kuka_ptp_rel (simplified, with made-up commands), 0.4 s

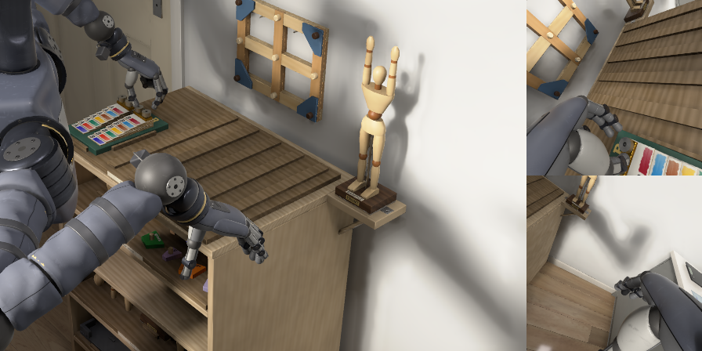R joints 107 108 -82 137 -83 73 -169, 341 -360 257, 0 0 -100, 94 34 0, 96, tips 15 -12 123, 21 106 124, 4 106 125, -13 107 122, -28 104 102. L joints 26 123 -69 118 -26 13 117, 322 515 98, 0 0 -100, -98 20 0, 31, tips 15 -24 124, 24 -70 126, 6 -70 126, -10 -41 66, -21 -40 59. Torso joints 643. Base. Camera 126 -1454 1109, 21 82 -53, 97 -23 4

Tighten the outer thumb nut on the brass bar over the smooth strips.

R: PTP_REL {A1 -0.01, A2 0.01, A3 -0.02, A4 -0.04, A5 0.01, A6 -0.02, A7 -0.05}
L: PTP_REL {A1 1.60, A2 0.57, A3 0.29, A4 -0.68, A5 -0.18, A6 3.80, A7 -1.91}
